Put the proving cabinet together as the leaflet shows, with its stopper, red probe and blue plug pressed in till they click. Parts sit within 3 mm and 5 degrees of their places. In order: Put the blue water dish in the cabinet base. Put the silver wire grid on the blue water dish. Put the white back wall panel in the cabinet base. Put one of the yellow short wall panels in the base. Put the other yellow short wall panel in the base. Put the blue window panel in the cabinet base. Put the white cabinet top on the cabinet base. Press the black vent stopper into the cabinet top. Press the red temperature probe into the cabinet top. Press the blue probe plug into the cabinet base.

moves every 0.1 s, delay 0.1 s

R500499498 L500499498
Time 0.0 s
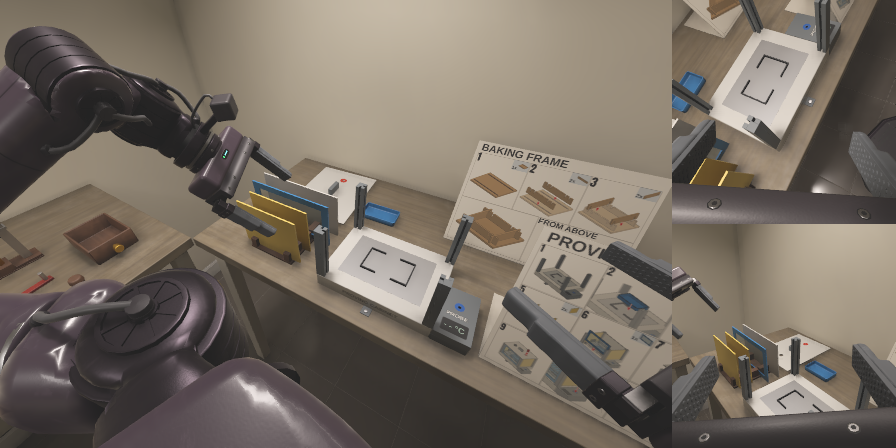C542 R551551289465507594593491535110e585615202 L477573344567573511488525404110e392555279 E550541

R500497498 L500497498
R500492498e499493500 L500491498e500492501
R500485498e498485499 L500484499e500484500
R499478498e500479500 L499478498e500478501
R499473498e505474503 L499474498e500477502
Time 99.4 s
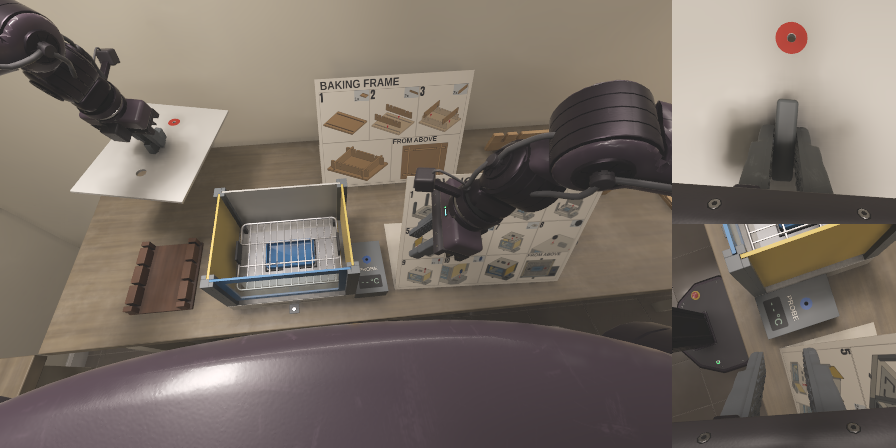C561 R541615303467594506517500599031e627546261 L402613365502595531599503483015e383532273 E494560

R554493510500507499504 L534491478497518500500
R554493510499507499500 L533493478497518500500
R553494509499506499500 L532493478498517500500
R545495507500505498500e501502479 L528494481499515499500
R538495506500504498500e501491484 L523494484499513499500
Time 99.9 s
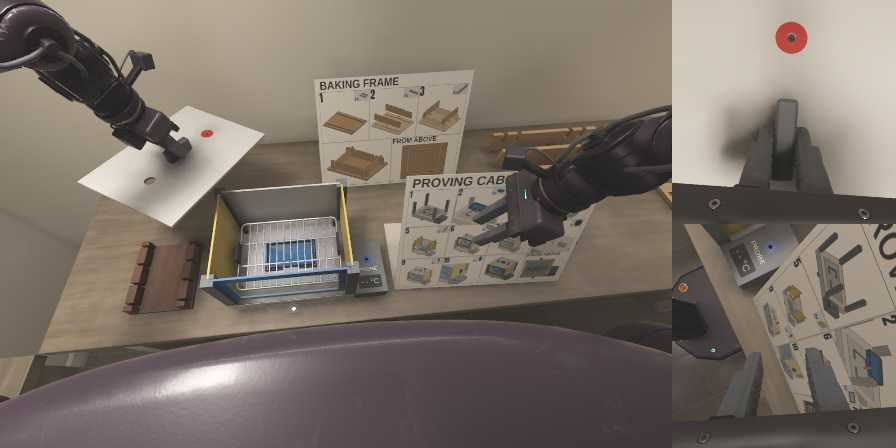C561 R568612308468594509528500596035e629555240 L419610354511596524588501452015e381530270 E494560

R535495506500504499505e500488487 L520495484499511499500
R540494507500505499500e500489488 L524495482499513499500
R548493508500506499500e500486488 L529494479499516499500
R552494508500507500500e499485490 L532495477500517499500
R553494508501506500504e498486495 L533496477500518499500
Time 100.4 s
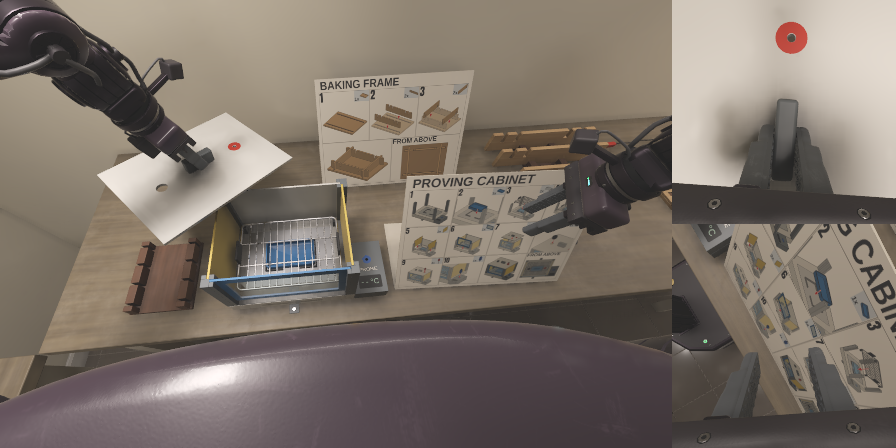C561 R596609313470595513539500592044e629548232 L436608343519596518569499428015e381528269 E494560

R553493508501506500500e499488499 L533497477500518498500
R552493508500507499500e499486505 L533499477500518497500
R552493508500507499500e499486510 L532501477500517497500
R551493509500506500504e500487512 L531502477501517497500
R551496508500506500500e500489516 L531504477502518497500
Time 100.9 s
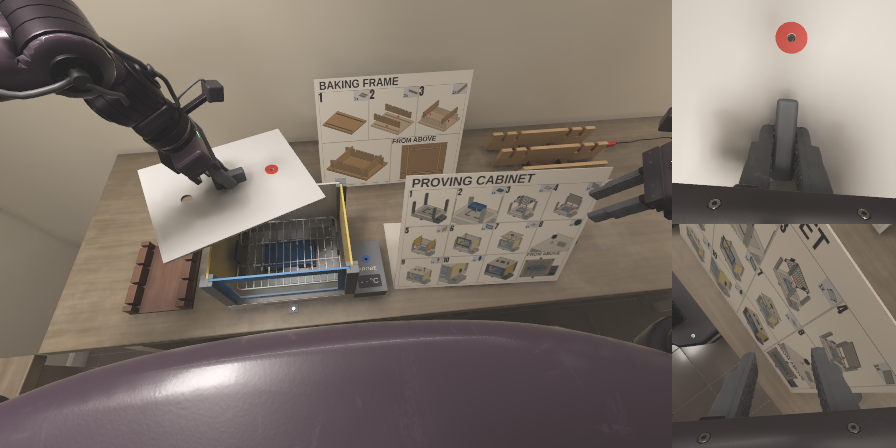C561 R622606317471594516548500587048e628540234 L452609332528595511544498410015e382528270 E494560

R551500508501506500500e500492519 L532505477502518497500
R548511507501506500500e500496521 L532507477502517497500
R543524506500506499500e500500523 L530508477502516496500
R536535506500505499500e500504524 L524508481501514496500
R529540505501504500500e500512525 L517505487501510497500
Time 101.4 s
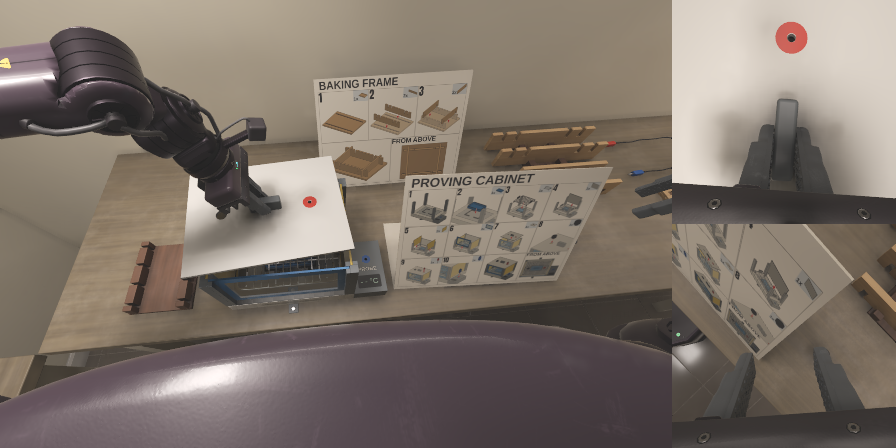C561 R647615322472594519557500582048e628538245 L469613321536593504513499401015e384529275 E494560

R519533503e501514517 L509503492501505499500
R511520500500502499500e501513511
R506511499e501512508
R504510499e500513508 L497498498500500499500
R504510501501500499500e500519509
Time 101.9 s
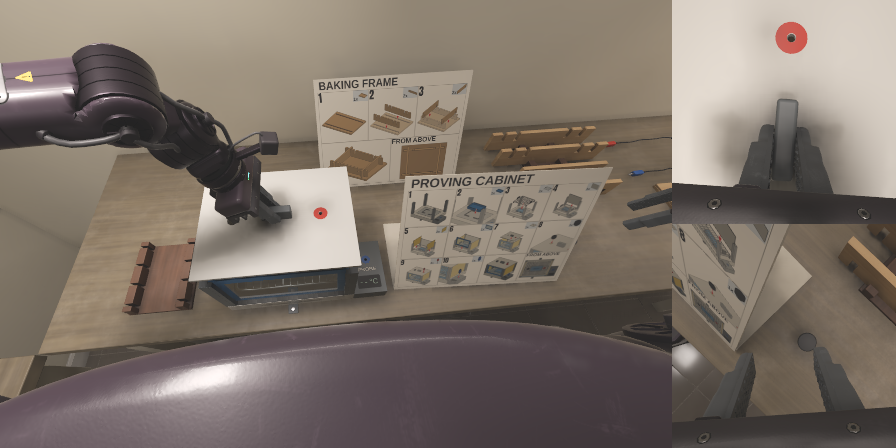C561 R655627323473594520560500580048e628544251 L471614319537593503509500400015e385529275 E494560

R505511499501501499500e500524508
R509511497501503499500e500505505 Le502500502
R508512497500502500500e499481508
R505514498e495478516
R505519500500500501500e494483520
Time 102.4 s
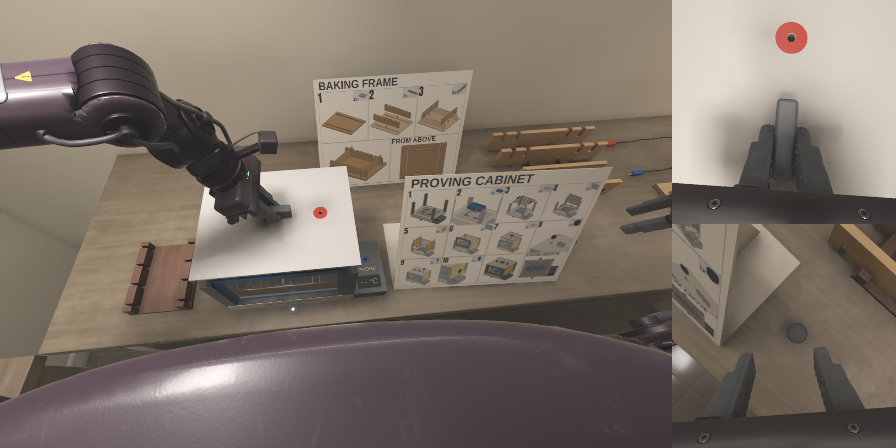C561 R660635324474594522562499578048e627545255 L471615319537593503509500400015e385530276 E494560

R508524501500501501500e494491522
R511522500e495500519
R512520500500502500500e497506516
R512518500 L500498498
R507511498
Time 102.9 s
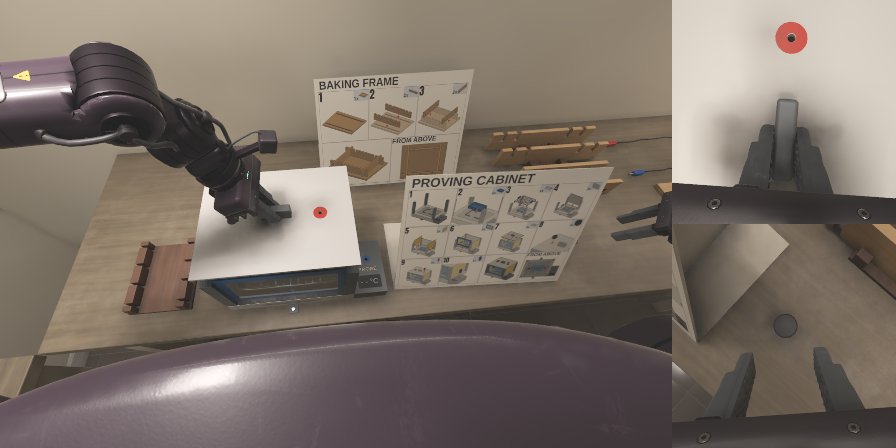C561 R667647325473594521564501577048e625544265 L471614319537593503509500400015e385529275 E494560

R502503498
hold
hold
hold
hold
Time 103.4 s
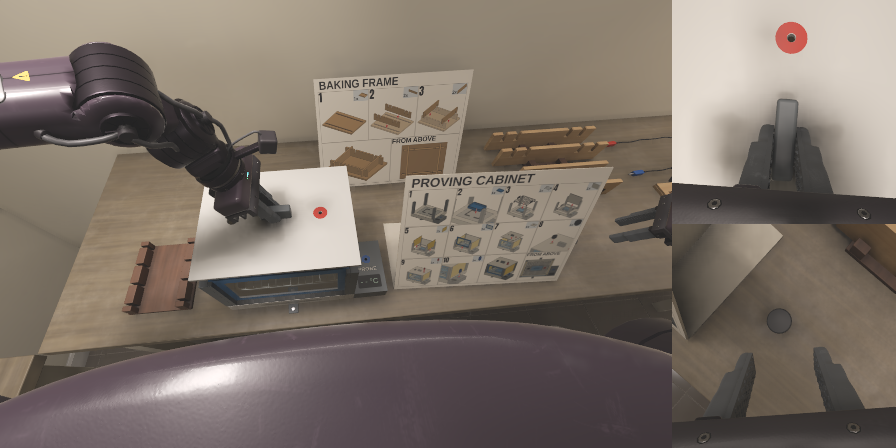C561 R667647325474594522564500577048e625545265 L471614319537593503509500400015e385529275 E494560

R498498497
R497498496 L498499498
hold
R497497497
hold
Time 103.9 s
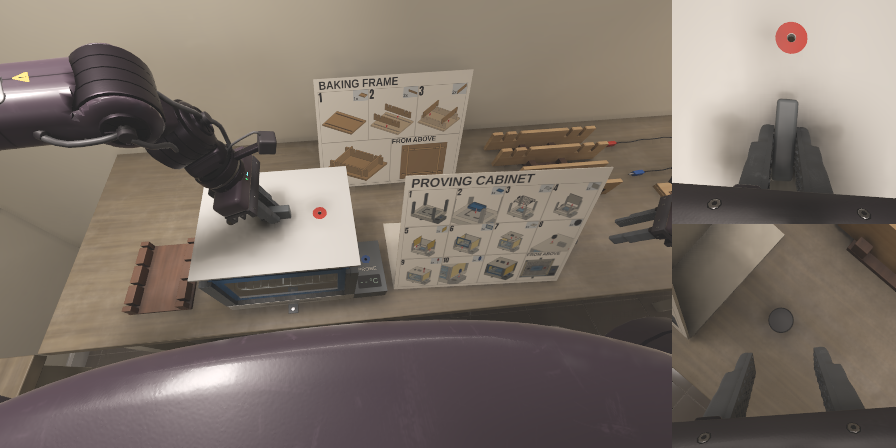C561 R666647325474594522564500577048e625545265 L471614319537593503509500400015e385530275 E494560

hold
L499506500
L499513500e505502507
L499513499
L498508499
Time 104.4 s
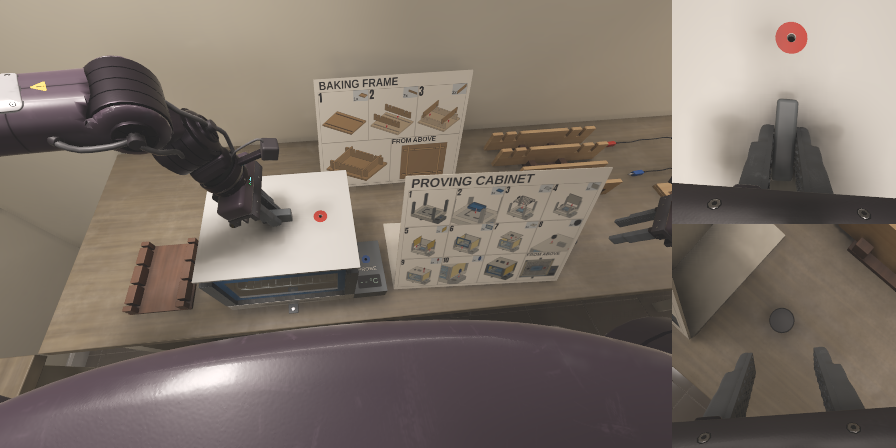C561 R666647324474594522564500577048e625545264 L471619319537593503509500400015e385531276 E494560

L499506499
L499506498
L499506498
L499505499
L499502499
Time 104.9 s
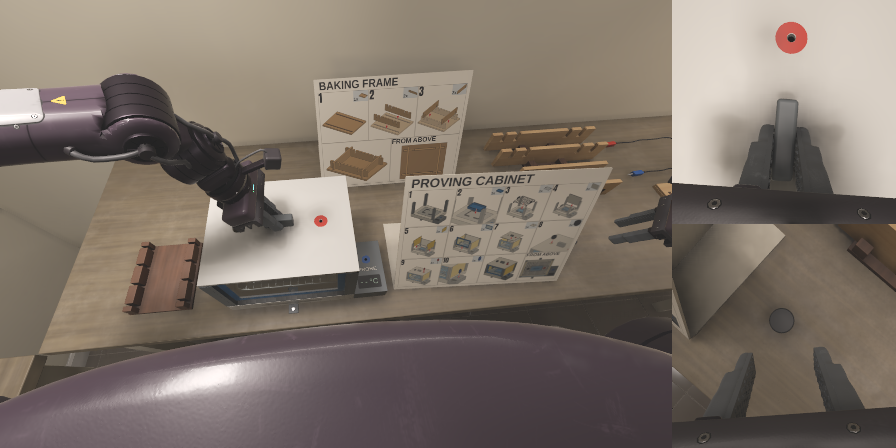C561 R666647324474594522564500577048e625545264 L471623319537593503509500400015e386533278 E494560

hold
hold
hold
L499500498500500500516
hold
hold
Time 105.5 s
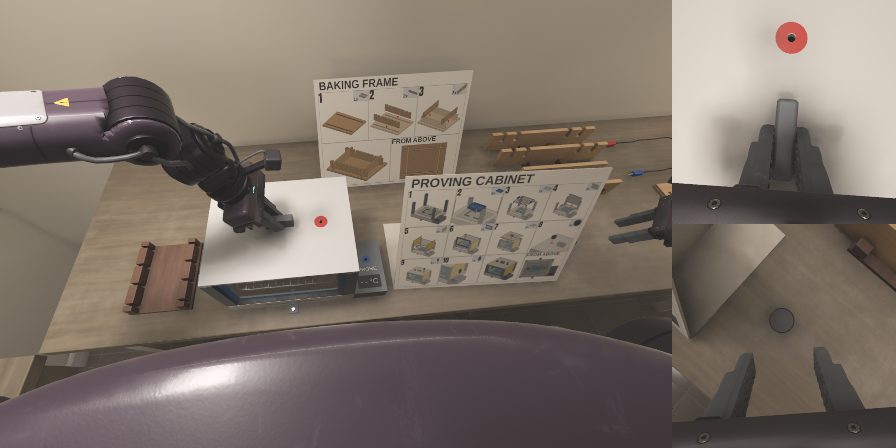C561 R666647324474594522564500577048e625545265 L471624319537593503509500400024e386533278 E494560

hold
hold
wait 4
R498498498501501500500
hold
R498498497500502501500
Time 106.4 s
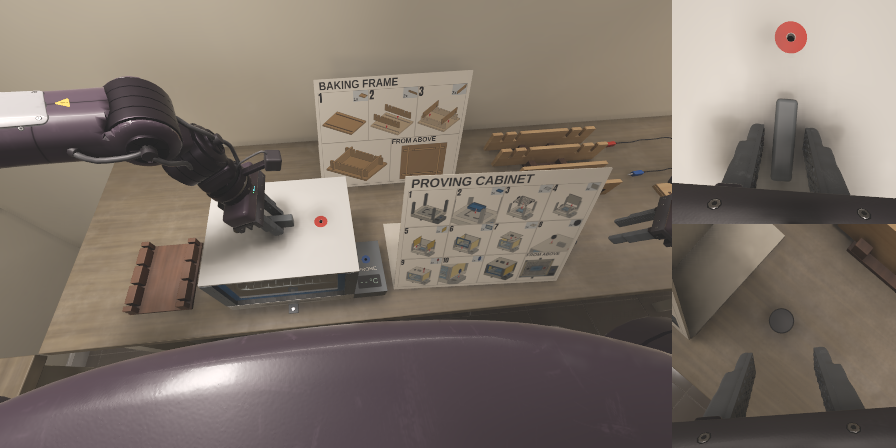C561 R666647325474594523564500576048e625545264 L471624319537593503509500400031e386533278 E494560

R497498497499503501500
R496498497499503501500
R496498496500504501500
R496498496500505501500
R495498496499505502500
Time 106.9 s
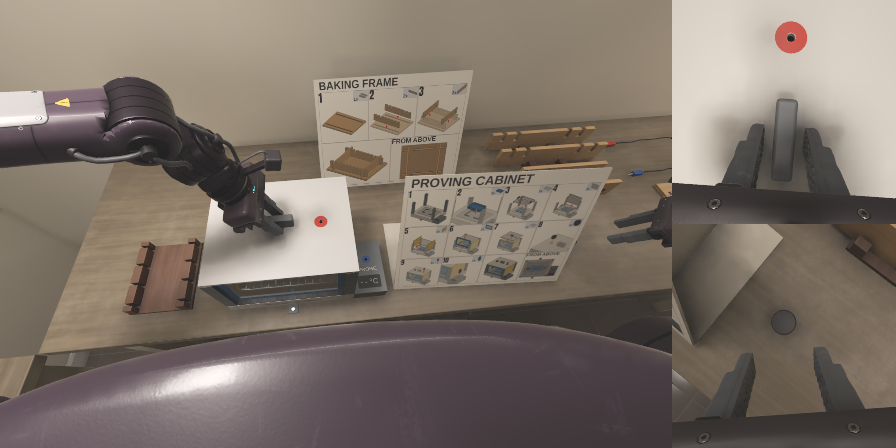C561 R666647324473594523569502572048e626545262 L471624319537593503509500400031e386533278 E494560

R494499496499506503500
R493500495499507503500e501498496
R491500496499507503500e502497495
R490499497499508503500e500499495
R489501496499508504500e502502494
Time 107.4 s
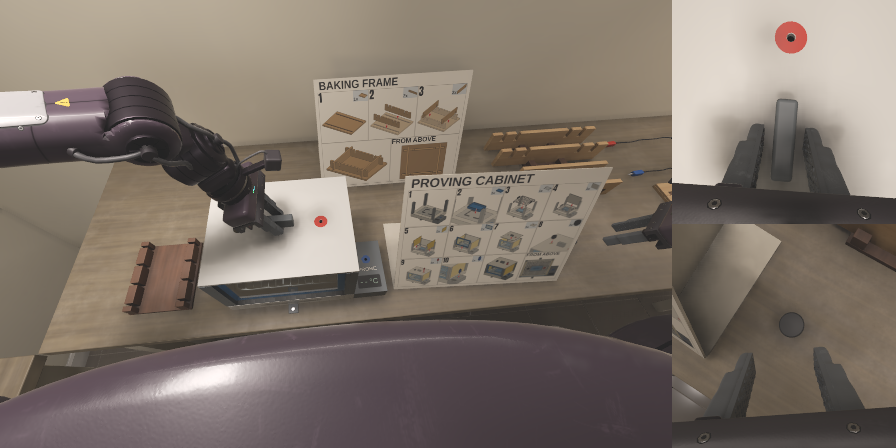C561 R662648323471592525577507563048e627545259 L471624319537593503509500400031e386533278 E494560

R487501496499508504500e501502493
R485502496498509505500e501501494 L499500499
R483503498498509506500e501502496
R481503498498509506500e501503494
R478503499498509506500
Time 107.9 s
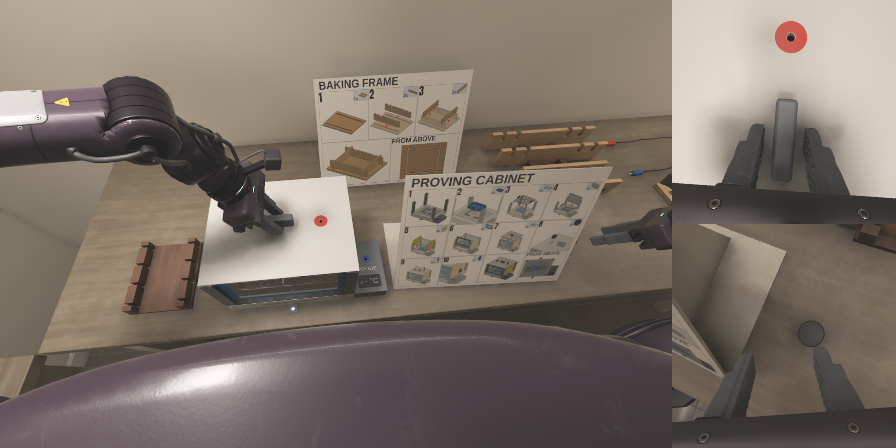C561 R654650323466590527586518547048e628546255 L471624319537593503509500400031e386533278 E494560

R475504500497509507500
R473504501497508507500
R471504502497508507500
R468503504496508508500
R464503505496508508500e501511496
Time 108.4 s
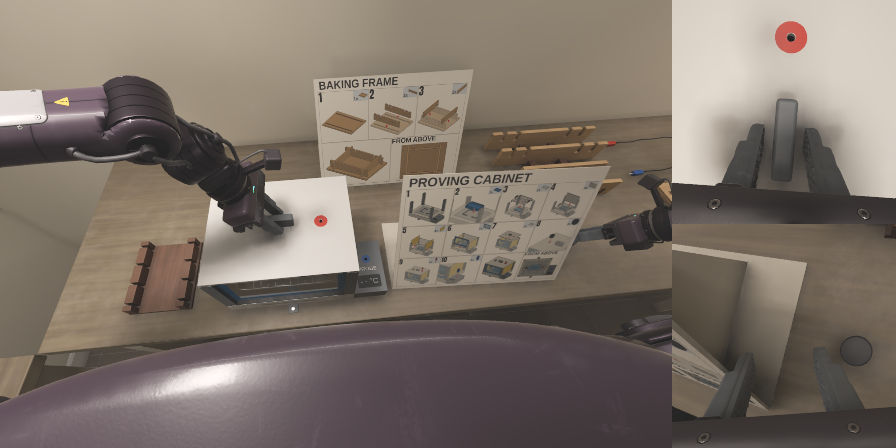C561 R642653325459587528589531533048e628549253 L471623319537593503509500400031e386533278 E494560

R462502506496507508500e500511497
R452503507496505510500
R438505506495504511500
R424502511495503510500e499518503
R488493497500500499500 B500500500
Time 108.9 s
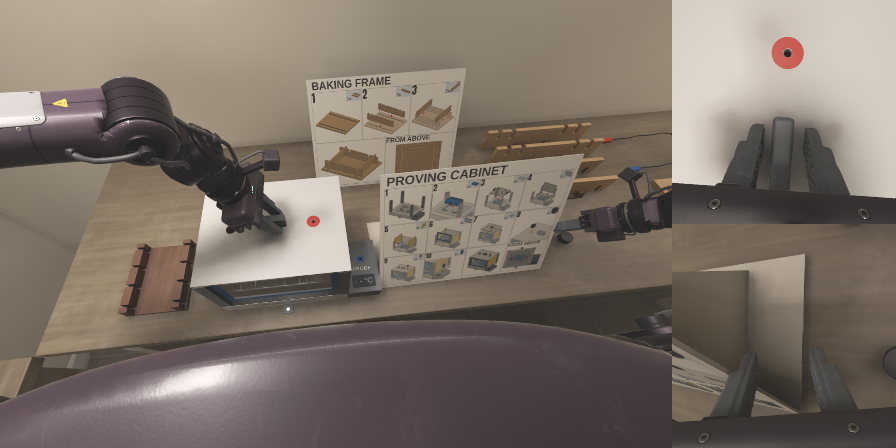C560 R630652331452583528588544520043e623551253 L468623320536593503509500400031e379533278 E494560

L490501501
R488502497500500498495
hold
R487507495
hold
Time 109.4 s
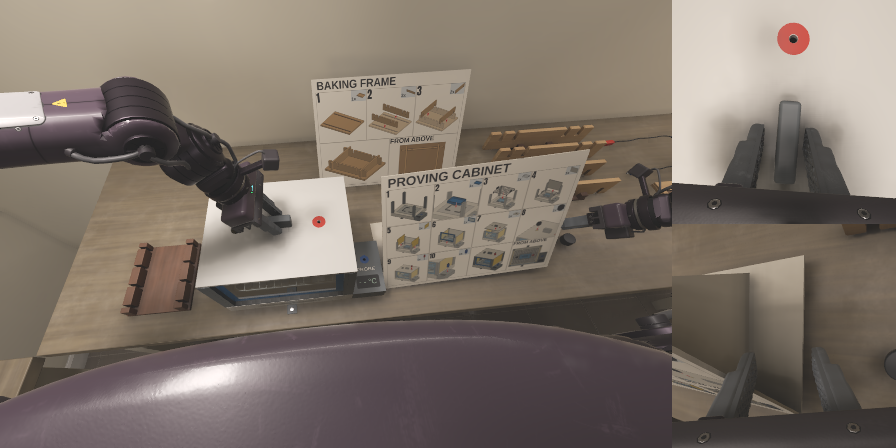C561 R634650330453584529588543520045e627551252 L470624319537593503509500400031e384533277 E494560

hold
hold
hold
R486502497499500501500
R484502497
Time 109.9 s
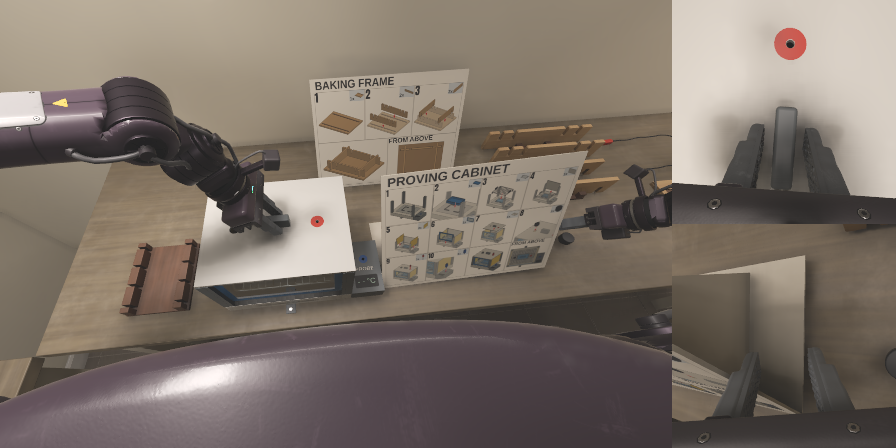C561 R634650330454584529588542520039e627552252 L470624319537593503509500400031e384533278 E494560

R480502498499501502500
R476503499499501503500
R471504501499501503500
R465504502498501504500
R459505503498501505500
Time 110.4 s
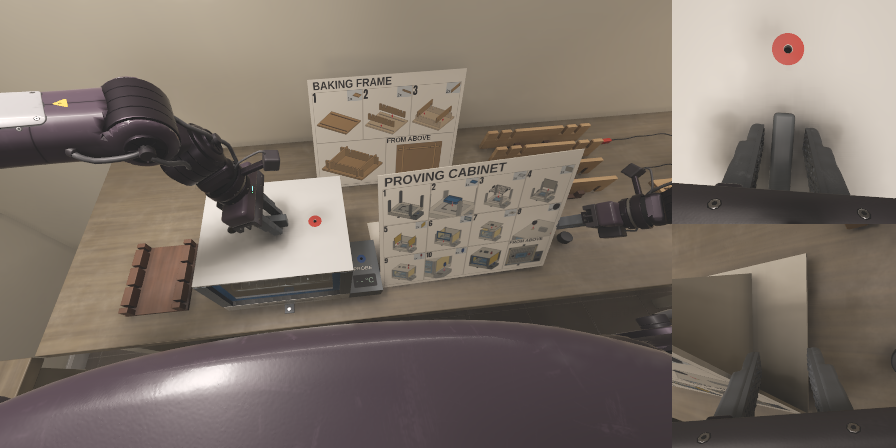C561 R630650331452583529588545516037e625552253 L469624319537593503509500400031e382533278 E494560

R452507505497501505500
R443508505496501505500e500516503
R491495496500500499500e499503500 L492501500 B500500500
Re501505501
R495502497501501495494
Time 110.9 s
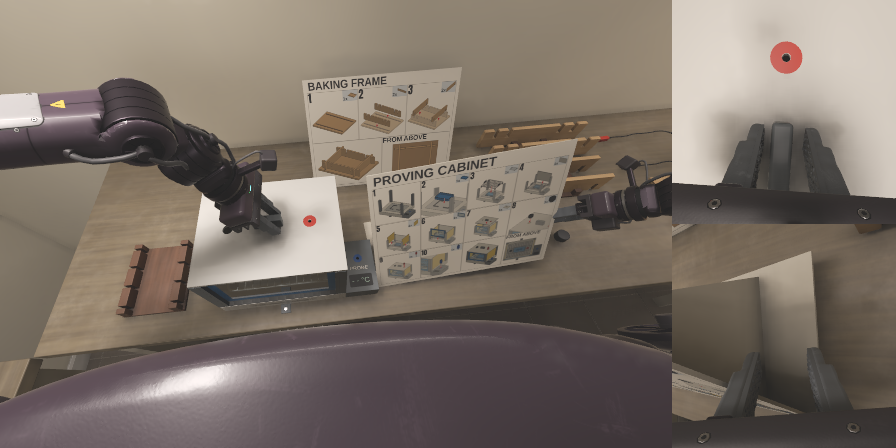C561 R628647332449581528586549513040e625552253 L468624319537593503509500400031e381533277 E494560

hold
hold
hold
hold
hold
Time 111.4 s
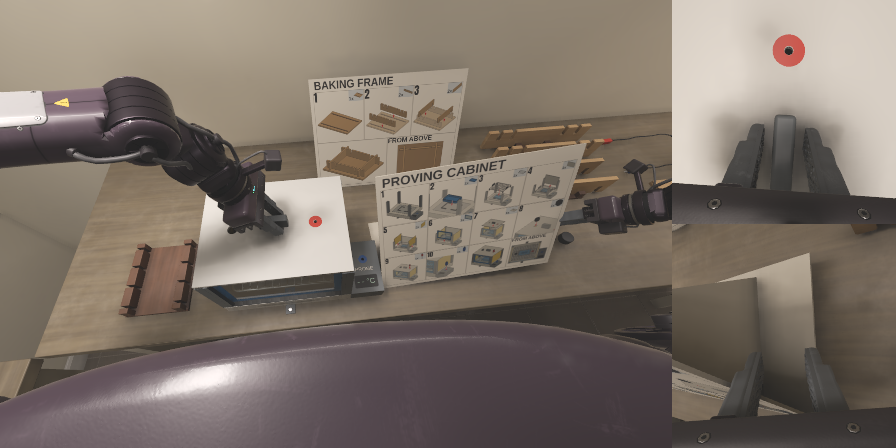C561 R630647332450582529587548513034e627552252 L470623319537593503509500400031e384533278 E494560

R494500497500499499515 L496498499
R501501495501497497500 L494490498
R510502493503495494500 L490479495
R523501490505492490500 L483468490
R532501487506489488500 L478462485500500501500
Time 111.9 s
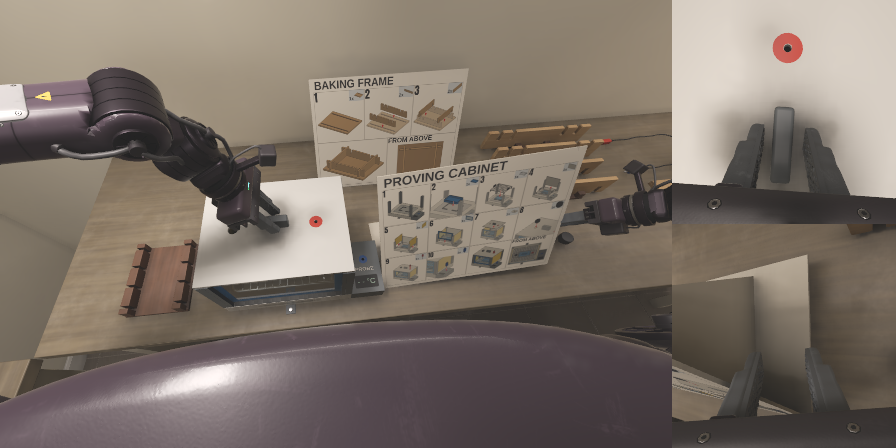C561 R634648331454584528589542519043e628553252 L468617318537593503509500400031e382530271 E494560

R536501487506488487500 L475461481
R536502488506488487500 L473463477
R536501489505488487500 L472466476
R536502489504488487500 L472468477
R535501490504488488500 L478475482
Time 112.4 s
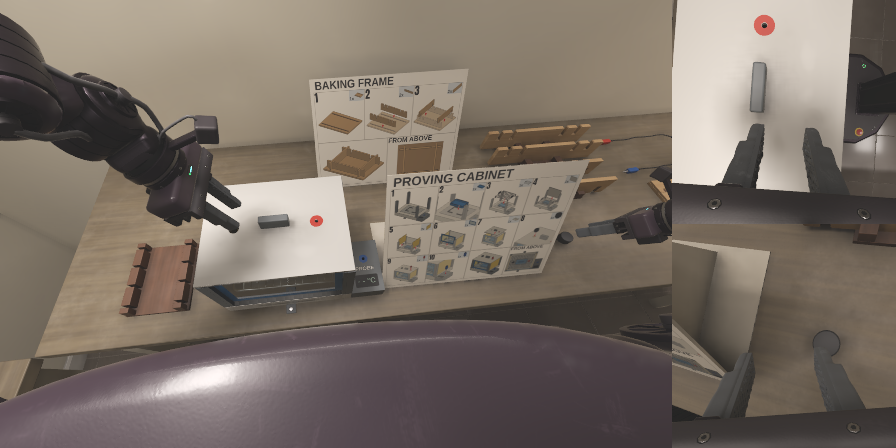C561 R657649325470591529588515545049e628559255 L453596307537593504509500400031e372531252 E494560

R532501490504488488500 L485483487
R525501492503491490500 L492491493
R517501494501494493500e498501508
R508499496e498500506
R502498498500499499500
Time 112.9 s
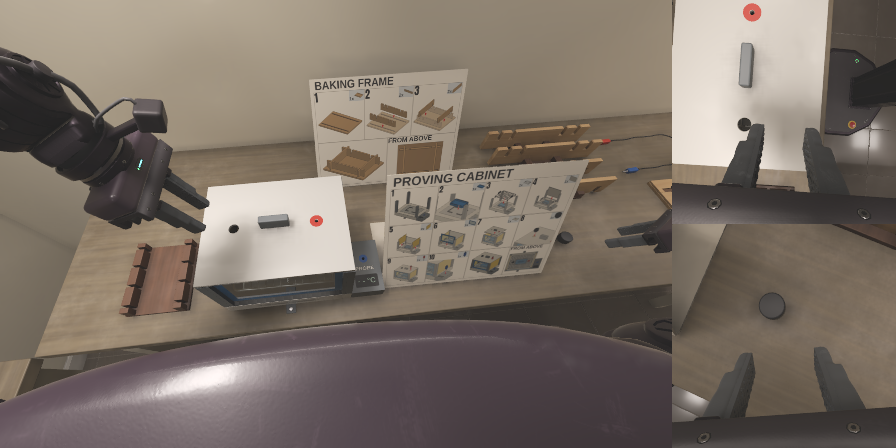C561 R669650322479594528582501557049e626561260 L449591303536593503509500400031e371532248 E494560

L498500498
hold
hold
hold
R498499499
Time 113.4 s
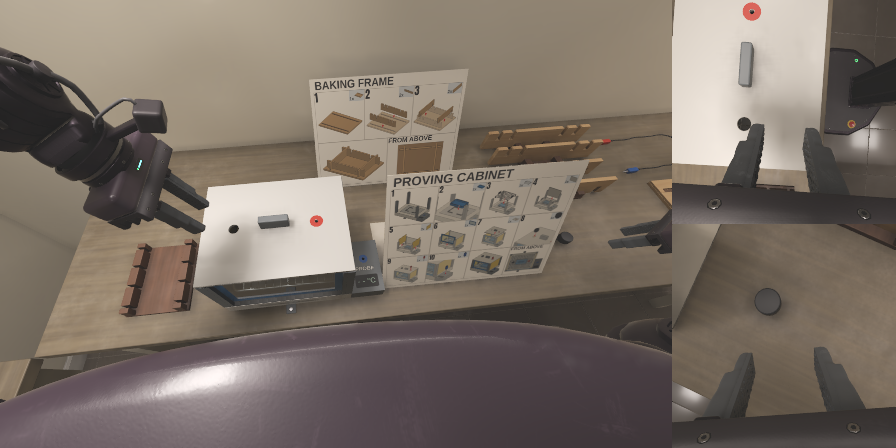C561 R670650322479594528582501558049e626561260 L449591303536593503509500400031e371532248 E494560

L498500499
R497500499
L498500498
hold
hold
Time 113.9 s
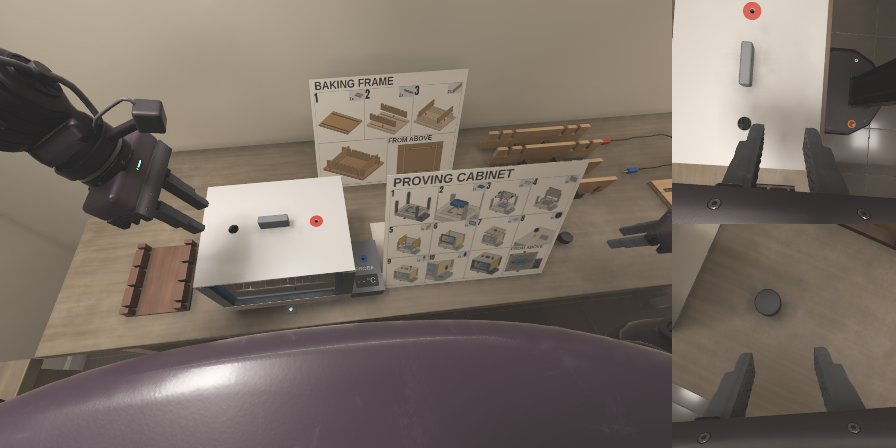C561 R669650322479594528582501558049e626562260 L449591303536593503509500400031e371532247 E494560

B497499503
B487494512
B474488524
R500498494501500500500 B462483535
B453479543
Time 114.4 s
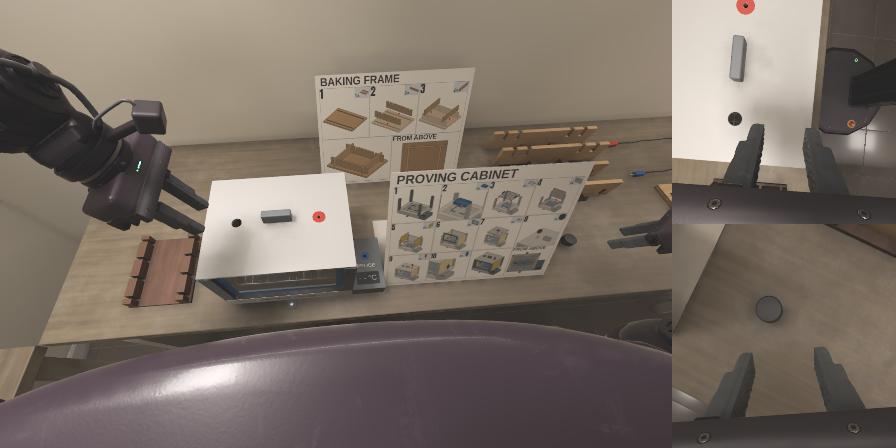C561 R670650321479594528582501558049e628561256 L449591302536593502509499400031e373532240 E494560

R499498494 B447475548
B447475549
B452477545
B459481538
B469486529
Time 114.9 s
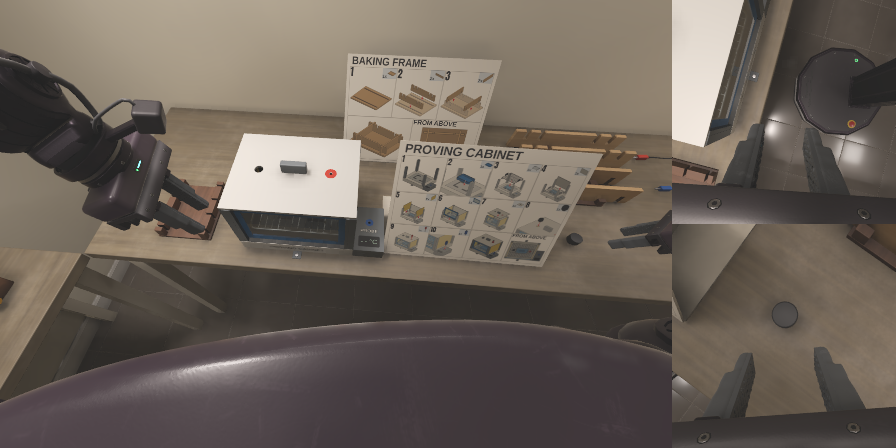C560 R669650323479593529582501558049e626562262 L449591304536593503509500400031e371532246 E494560

B482492518
hold
hold
hold
hold
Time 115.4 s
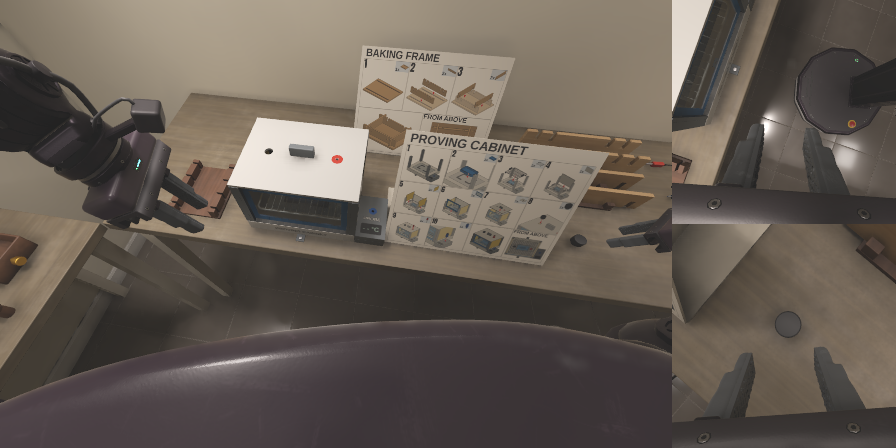C561 R669650323479594528582501558049e626561260 L448591304536593503509500400031e371533248 E494560

hold
hold
hold
hold
hold
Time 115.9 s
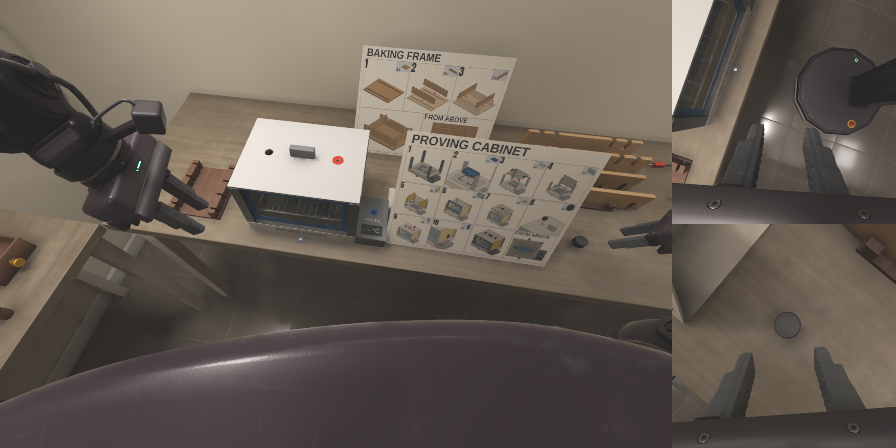C561 R669650322479593529582501558049e626561260 L449591303536593503509500400031e371533248 E494560

hold
R497510502
R497520505
R497523508e490513520
R497519508501500499500e493509514
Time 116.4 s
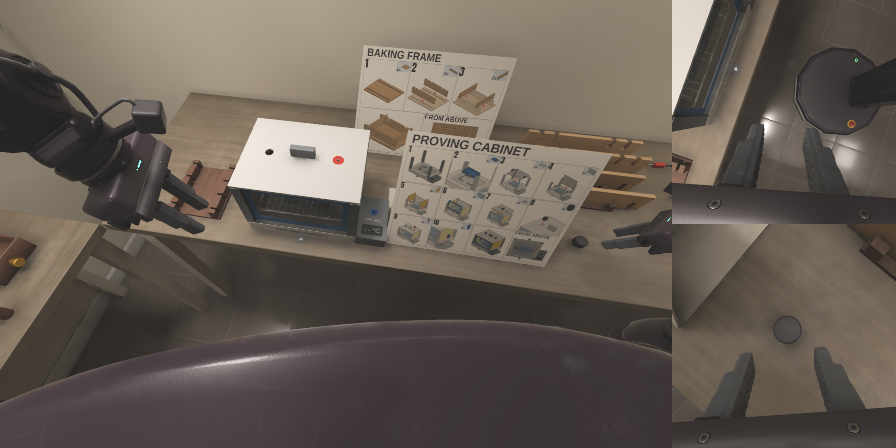C561 R669656324479593529582501558049e624566266 L449591303536593503509500400031e371533248 E494560

R497511503e495507509
hold
hold
hold
hold
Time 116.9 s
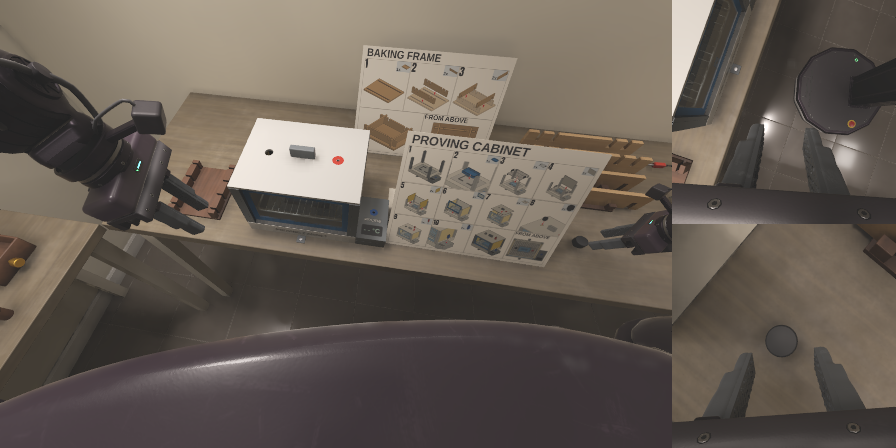C561 R669661326479593529582500558049e622568268 L449591303536593503509500400031e371533247 E494560

hold
R495507501
R492514504e497506504
R492516504e496507505
R494514504e495507507
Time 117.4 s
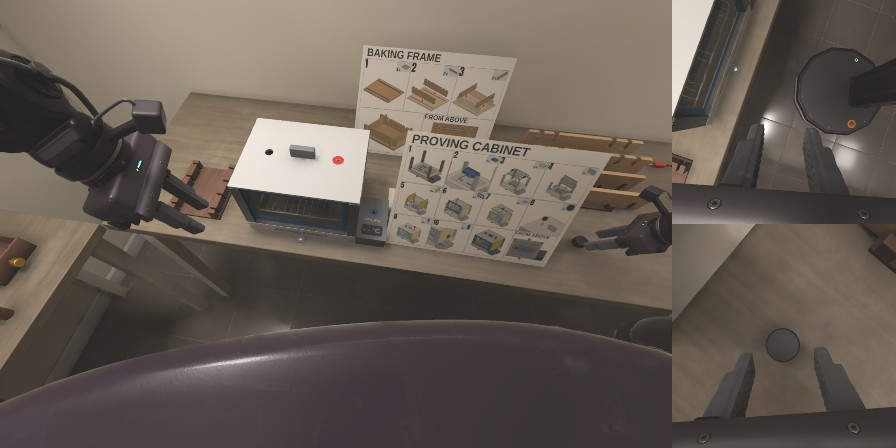C561 R667666328479593529582500558049e621570269 L449591303536593503509500400031e371532247 E494560

R496512503e495507508
R497508502e495506506
R497504500
hold
hold
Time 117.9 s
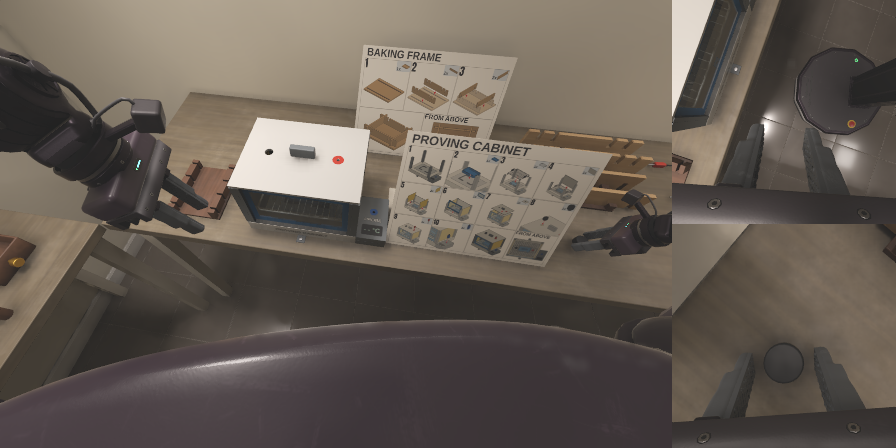C561 R666670329479593529582500558049e620572271 L449591303536593503509500400031e371532247 E494560

R499498498500500500460
R499498498500500500460
R498499499500500500460
hold
hold
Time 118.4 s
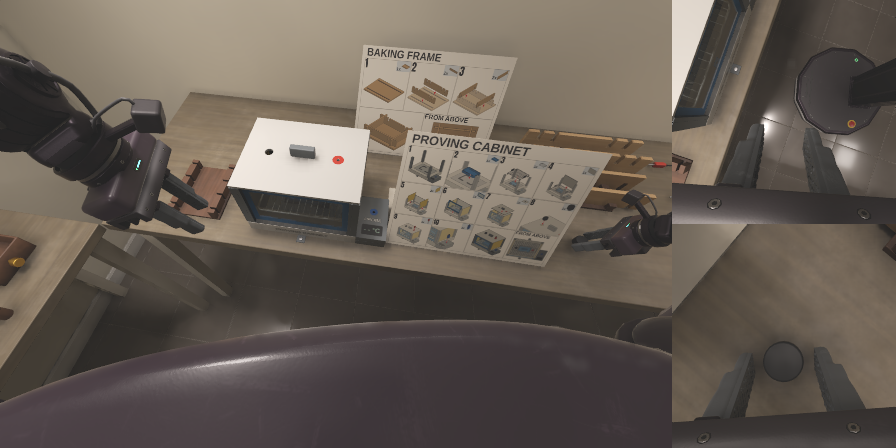C561 R666670329479593529582500558036e620572272 L449591303536593503509500400031e371532247 E494560

R498498498501500499464
hold
R499498498500500500500
hold
hold
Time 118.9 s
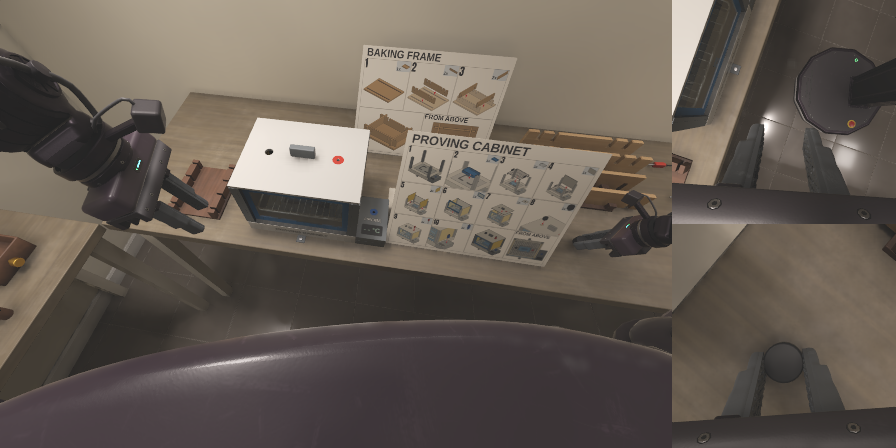C561 R666670329479593529582500558030e620572271 L449591303536593503509500400031e371532248 E494560

hold
hold
hold
hold
hold
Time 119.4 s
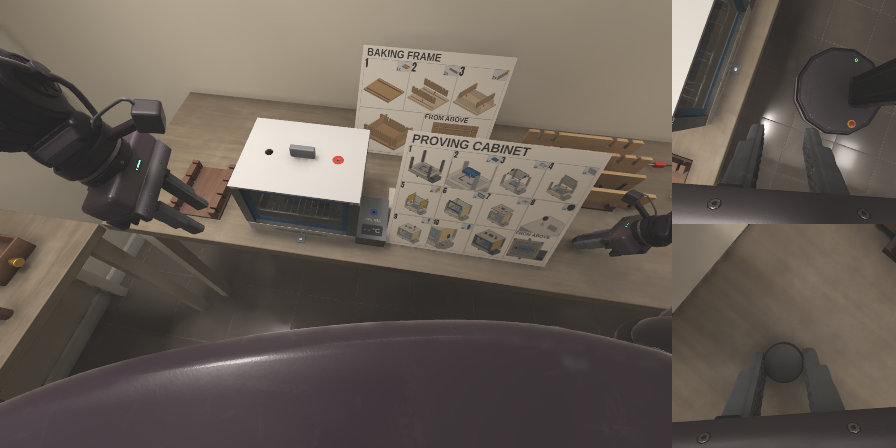C561 R666670329479593529582500558030e620572271 L449591303536593503509500400031e371532247 E494560

hold
R498487498
R498474498e512479483
R497460496e516471478
R495450496e514470477
R493445496e510473477
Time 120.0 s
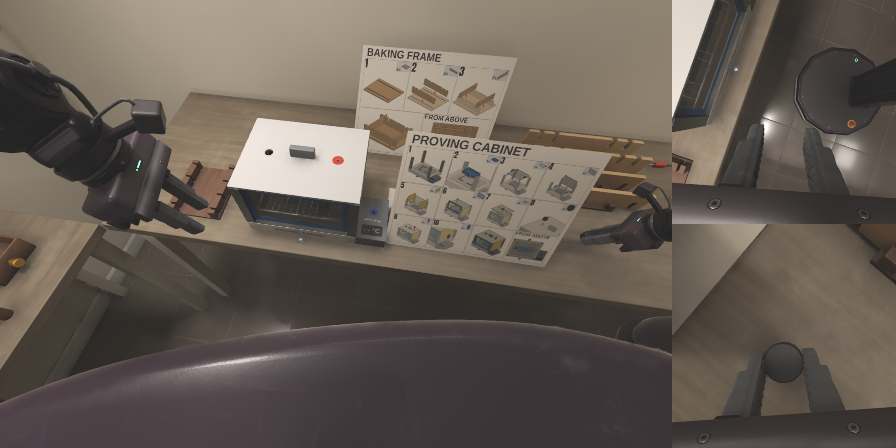C561 R665655329480594529582499558030e626560261 L449591303536593503509500400031e371533247 E494560

R491446496e507478480
R491447496
R490447496
R487447496
R485449494e501492488
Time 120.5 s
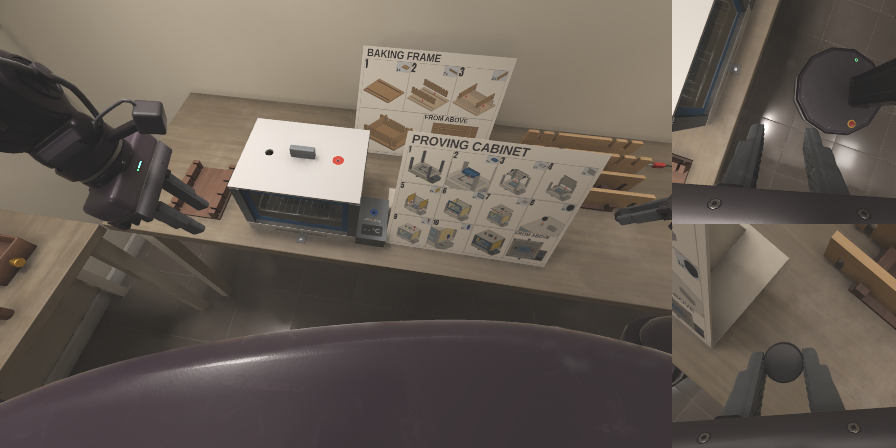C561 R661629328480593529582499558030e629548249 L449591303536593503509500400031e371532247 E494560

R484455493
R483461493
R479467493e499485486
R466475491e497474476
R453484489e494469469
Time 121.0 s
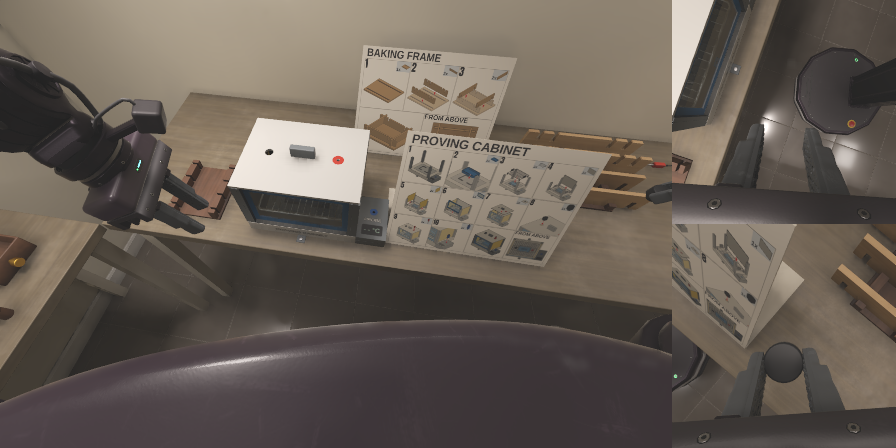C561 R649606324480594529582500557030e628540238 L449591303536593503509500400031e371532248 E494560

R446491488e492473471
R445497488e493483475
R446500489e495493480
R447500491
R447500491
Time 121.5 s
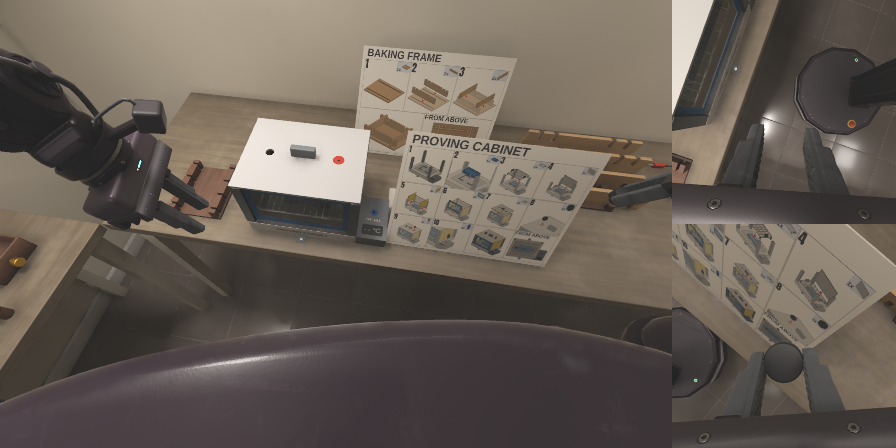C561 R621604319480594529582499558030e625532225 L449591303536593503509500400031e371532248 E494560

R447500492
R446499493
R445499495
R446499498
R447500499e508516522
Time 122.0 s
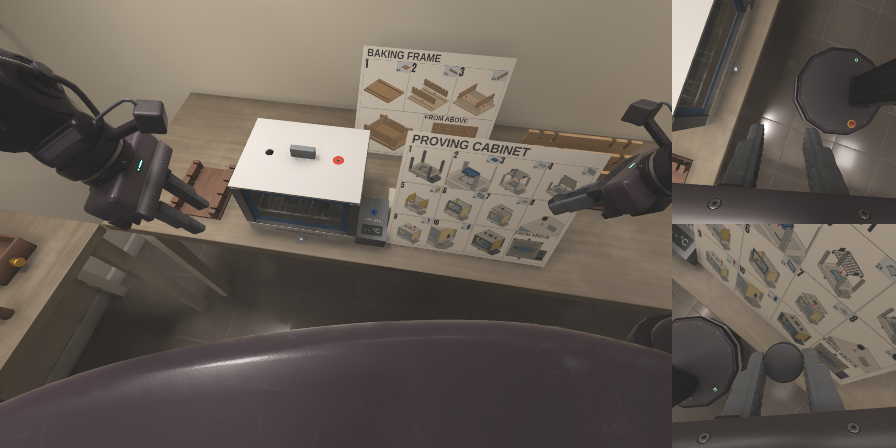C561 R594605317480594529582499557030e626534225 L449591303536593503509500400031e371532248 E494560

R447500501
R447499503
R446500503
R452500504
R468499503
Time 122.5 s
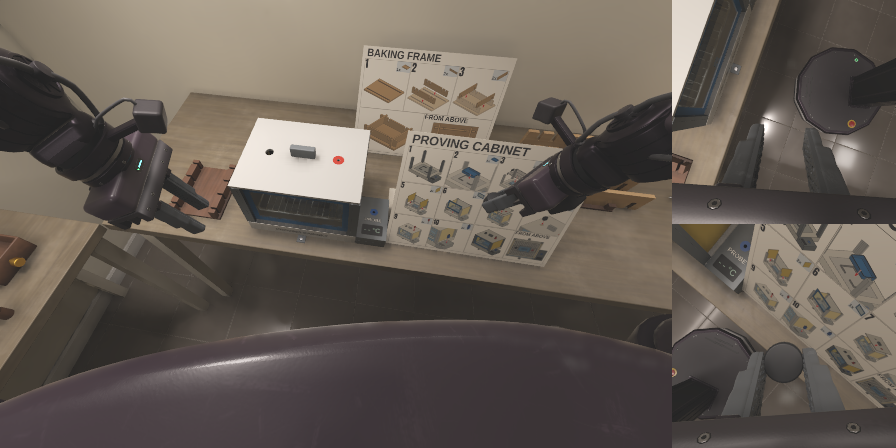C561 R563605319480593529582500558030e629546248 L449591303536593503509500400031e371532248 E494560

R481499501
R485499500
R485499501e495508522 Le500500501
R486500502e496502520
R486499503e495499519 Le500498501
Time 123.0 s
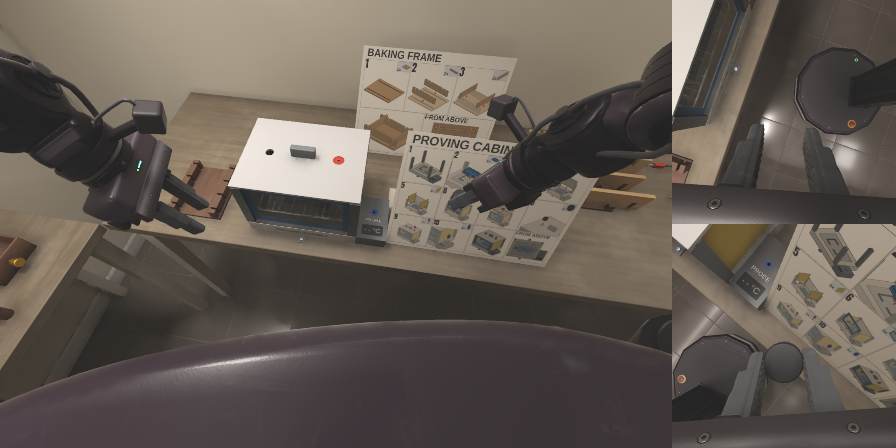C561 R554605321480593529582500558030e627552261 L449591303536593503509500400031e371533248 E494560

R481500503e493498523
R468499506e485495540 Le501498501
R454500510e476489554
R449499514500499500500e467485557
R448499516e463478551
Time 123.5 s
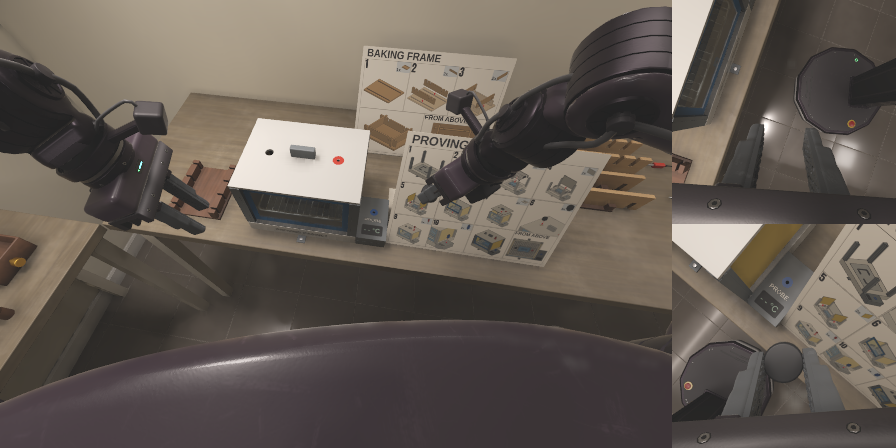C561 R537604325480594529582500558030e617547283 L449591303536593503509500400031e371532248 E494560

R449500516e459472544
R451499516e456469537
R451498518e453468531
R452499520e452475527
R453499522e452486524
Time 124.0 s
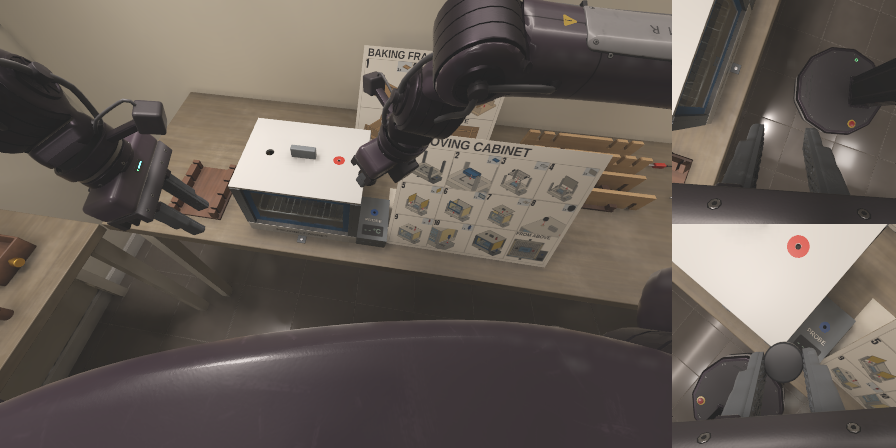C561 R508605337480594529581500558030e593531303 L449591303536593503509500400031e372532247 E494560

R453499524
R454500525
R455499526
R456499527
R457500527
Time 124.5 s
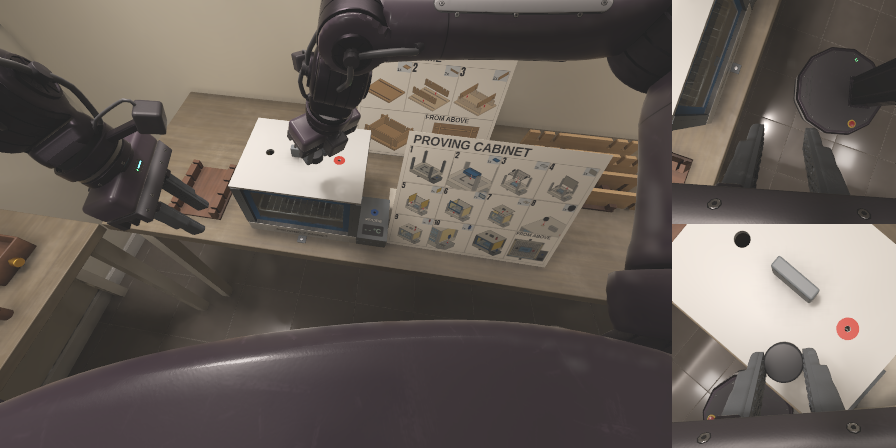C561 R485605350480594529581500558030e567529312 L449591303536593503509500400031e372532247 E494560

R457501528
R461502526
R471504520
R482505514
R492502506
